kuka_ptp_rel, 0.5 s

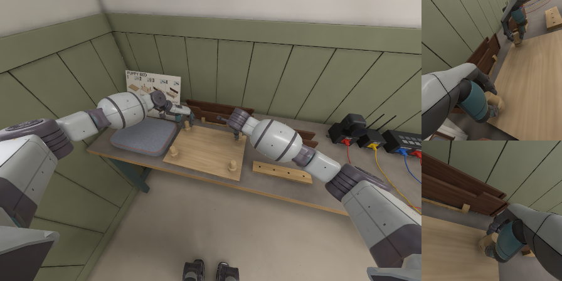R joints 59 32 -64 100 17 -93 85, 717 -116 895, 3 -1 -100, 87 -49 3, 25, tips 20 34 153, 34 80 155, 9 80 155. L joints 75 45 -79 75 105 -44 -45, 781 217 892, 2 -9 -100, -51 86 -8, 26, tips 21 -33 152, 34 -79 154, 9 -81 154. Torso joints 551. Base. Head 5 50. Camera 128 5 1526, 64 6 -76, 9 -100 0

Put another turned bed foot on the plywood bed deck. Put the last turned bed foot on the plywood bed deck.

R: GRIP(26.9)
R: SET_thumb({thumb_x -8.5, thumb_y -36.9, thumb_z 13.0})
R: SET_index({index_x 3.9, index_y 20.2, index_z 7.0})
R: SET_middle({middle_x 1.9, middle_y 21.3, middle_z 9.0})
L: PTP_REL {A1 -0.09, A2 -0.07, A3 0.03, A4 -0.13, A5 0.01, A6 0.02, A7 -0.10}
L: GRIP(27.2)
L: SET_thumb({thumb_x -3.1, thumb_y 36.7, thumb_z 13.3})
L: SET_index({index_x 2.4, index_y -18.8, index_z 6.1})
L: SET_middle({middle_x 0.2, middle_y -18.0, middle_z 7.6})
